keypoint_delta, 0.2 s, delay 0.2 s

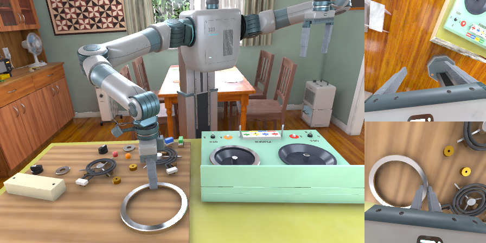R -118 479 623, 0 100 0, -10 0 99, 16. L 572 177 1095, 0 100 0, -89 0 -46, 128. Base. Camera 507, -2 40 92, 100 5 0

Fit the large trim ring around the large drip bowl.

R500466499500501515503501485 L500500500 B500500500
